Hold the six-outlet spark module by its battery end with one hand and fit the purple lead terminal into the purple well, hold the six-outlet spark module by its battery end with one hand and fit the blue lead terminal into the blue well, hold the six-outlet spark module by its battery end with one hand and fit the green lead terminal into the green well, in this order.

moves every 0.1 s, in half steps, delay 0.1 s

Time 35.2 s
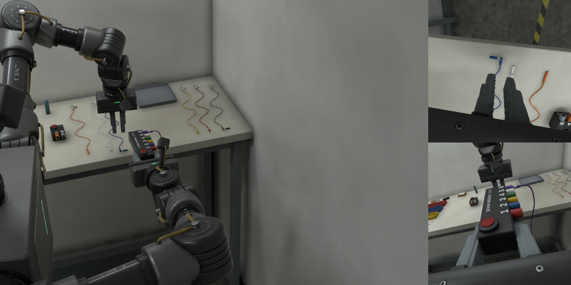C534 R453752616470519593595501531035e492721493 L428781685497600507402499478013e375688666

R481496518503534500500 L498542501502496499500
R481498518503532500500 L497522500
R483498517503528500500 L499510498
R488498510503518500500
R497498503500508500500
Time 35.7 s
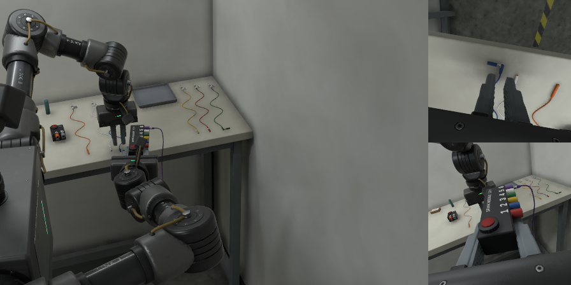C534 R448752621497517598600501503035e487721501 L427791686497600508404499473013e376694669

R502500499500502500500e498492501
R502498499
hold
hold
hold
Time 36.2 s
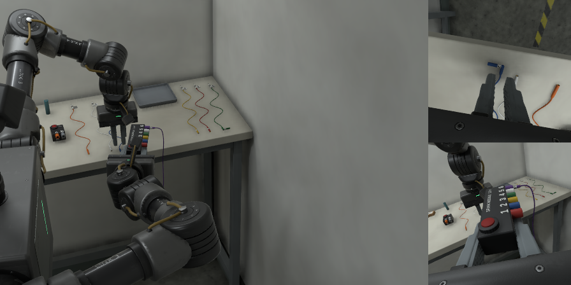C534 R448752621501517599600501499035e486720503 L428791686497600508404499473013e376694669

hold
R500498497
hold
hold
hold
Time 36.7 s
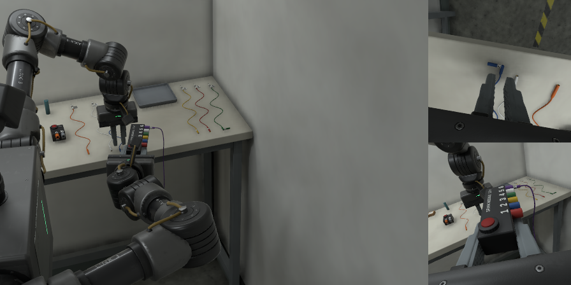C534 R448751621501517599600501499035e486720503 L428791686497600508404499473013e376694669

hold
hold
hold
hold
hold
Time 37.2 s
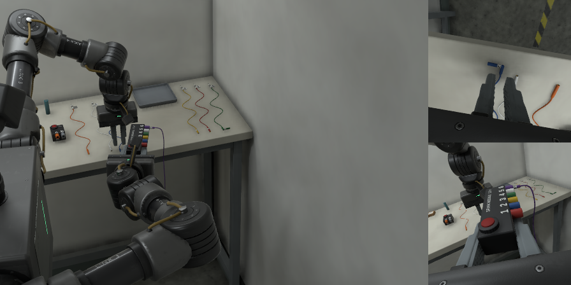C534 R448751621501517599600501499035e486720503 L428791686497600508404499473013e376694669

L498510501
L498522504
L498526504
L498520501
L500512500
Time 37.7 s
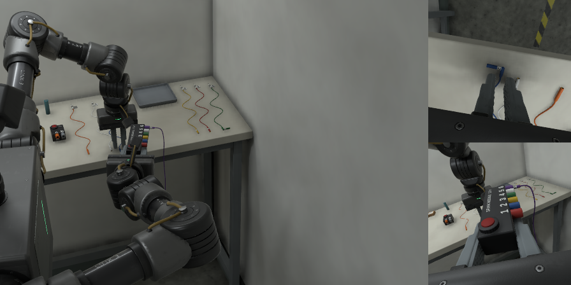C534 R448751621501517599600501499035e486720503 L427794687497600508404499473013e376696670

L499504498502498499500
L500500500502498499487
L500500500500500500500
hold
hold
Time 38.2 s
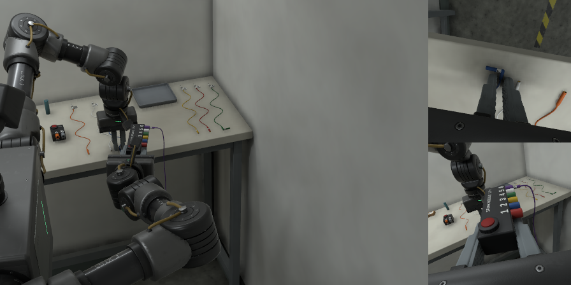C534 R448751621501517599600501499035e486720503 L427795687498600509404500473005e376697671

hold
hold
L500474500
L502442499500498500500
L503408495496488498500
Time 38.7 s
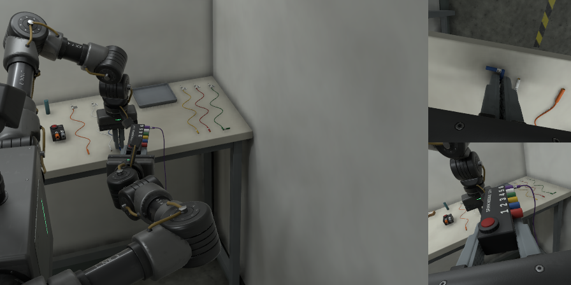C534 R448752621501517599600501499035e486720503 L427790687498600509404500473003e375694669

L504388489492474499500
L509380482486452499500e506420458
L515382474479432500500e518420453
L522384468476422502500e529424451
L526382465475420505500e533436456
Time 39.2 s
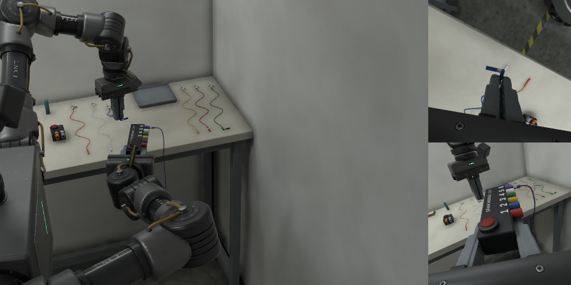C534 R448751621501517599600501499035e486720503 L430761682498600494426494433003e377675659

L526384462475422508500e541436452
L530390458477422509500e546444453
L548404451476422512500e559456458
L567426443475422516500e568470469
L587462439473426521500e576492485
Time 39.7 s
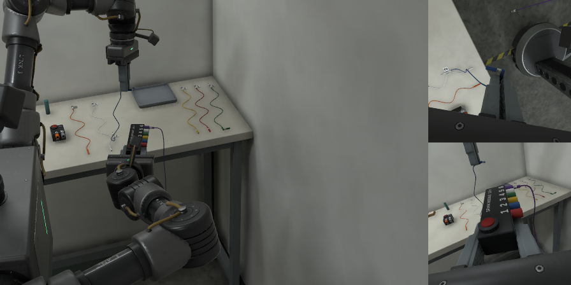C534 R448751621501517599600501499035e486720503 L439737672500597475479475405003e386664649

L600496436474426525500e576516506
L605518435475428529500e577532516
L602524434475430532500e573542522
L594524425473430536500e568546524
L582522417474432540500e546552529
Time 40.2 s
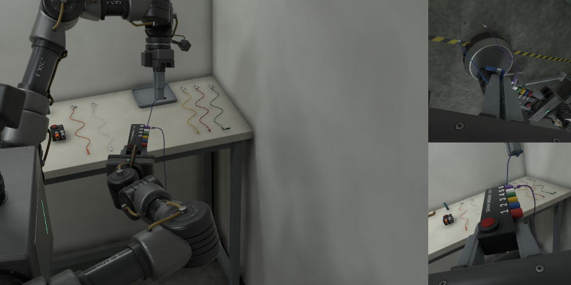C534 R448751621501517599600501499035e486720503 L464737655499589454546459421003e406667649

L565518400474432543500e522560542
L544514389475434545500
L522510384476438546500
L503508390476442546500
L479508413479448544500
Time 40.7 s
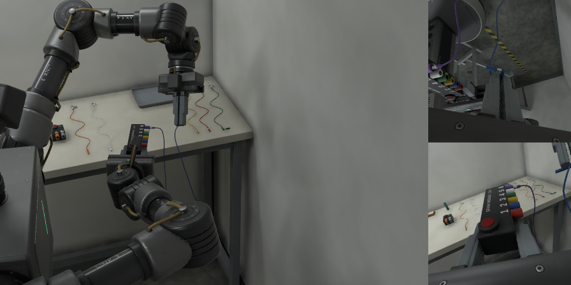C534 R448751621501517599600501499035e486720503 L476741628497576435593477470003e412683659

L456510445483458536500
L447512474487470524500
L449512493490482516500
L461510504497492508500
L473508505498498504500
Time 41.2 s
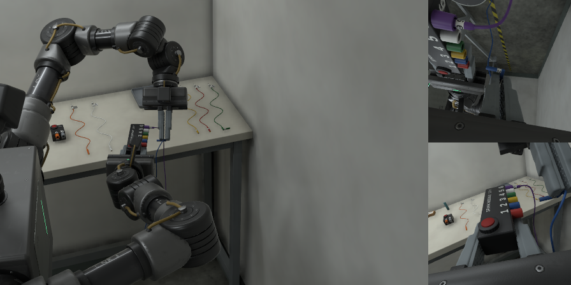C534 R448751621500517599600501499035e486720503 L466743619499567426600500499003e401701671

L484504500
L493502501500500500500
hold
hold
hold
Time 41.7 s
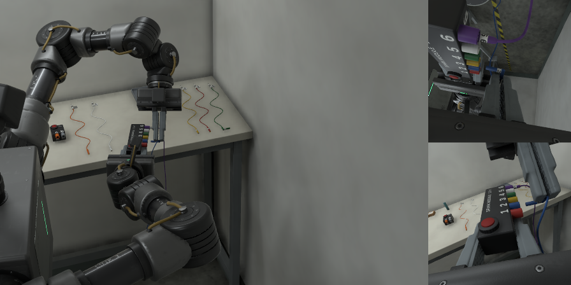C534 R448751621501517599600501499035e486720503 L463744619499567426600501499003e397703672

hold
hold
hold
hold
hold
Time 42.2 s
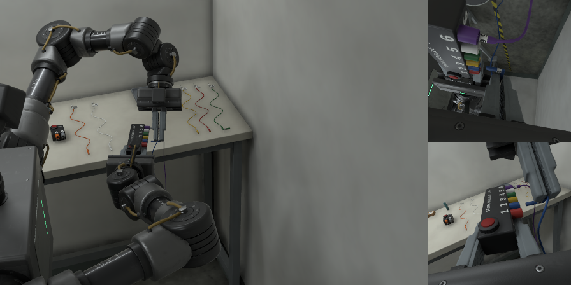C534 R448751621501517599600501499035e486720503 L463744619499567426600501499003e397703672

hold
hold
hold
hold
L496498498
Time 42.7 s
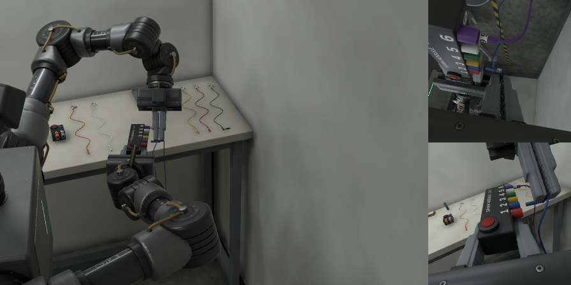C534 R448751621501517599600501499035e486720503 L463744619499567426600501499003e397703672

L492496497
L490496498
L490498498
L489500499
L489500499
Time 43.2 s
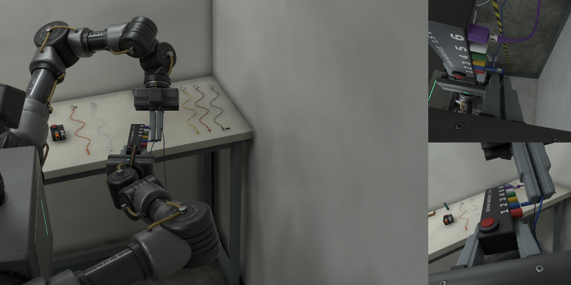C534 R448751621501517599600501499035e486720503 L461744619499567426600501499003e395704673

R503498500500502500500 L489502499500500503500
R506498500500504500500 L489502499500502503500
R510498499 L489502499
R513498500502506499500 L487504500500502503500
R517498499502508499500 L487506500
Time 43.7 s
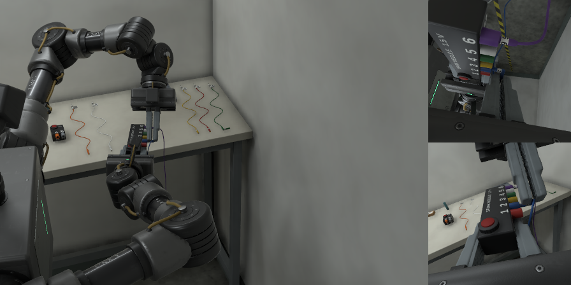C534 R448752621501518598600501499035e486720503 L459744619498567425600501499004e394705673

R520498499501510502500 L484506500501502504500e496492498
R524496498501510502500 L483506501501504504500e496492498
R523494496503510500500 L483506501e493490498
L484506500
L487504500501502507500
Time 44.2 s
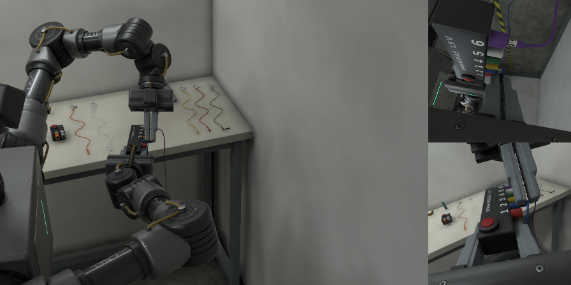C534 R448752621502518598600501498036e486720504 L458745619498566425600500498004e392704673

R519494497503506500500 L493502498502500506500
R510494497503502500500 L500498497501498504500
R505494496503500500500 L505496496
R500496497501498502500 L507496496501500502500
R497498500 L507498499
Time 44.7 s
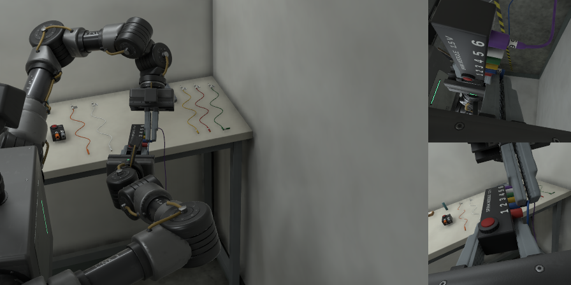C534 R448751621501517598600501498036e486720503 L458744619498567425600502499003e393703673

hold
L503498500499498498500
hold
L503498497
hold
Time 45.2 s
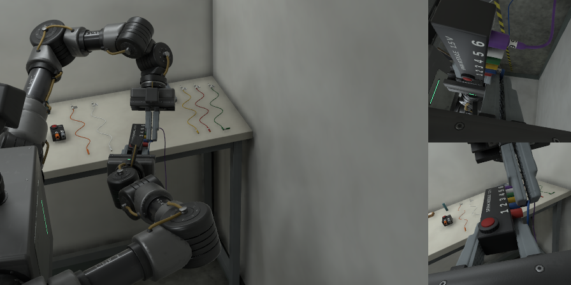C534 R449751621501517599600502498036e486720503 L459744619498567426600502499003e393703673

hold
L497498500
L492500499500500497510
hold
hold
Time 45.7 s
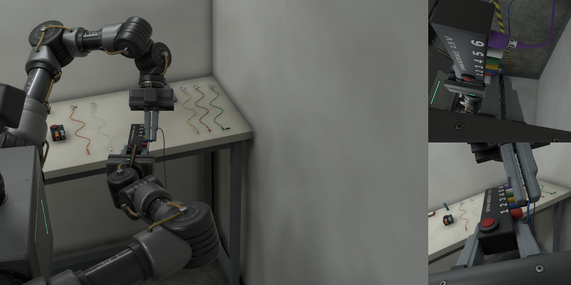C534 R448751621501517599600502499036e486720503 L458744619499567426600501499012e392703673

hold
L502494499
L500474500
L503450503503502495500
L518438527512506480500e495438478
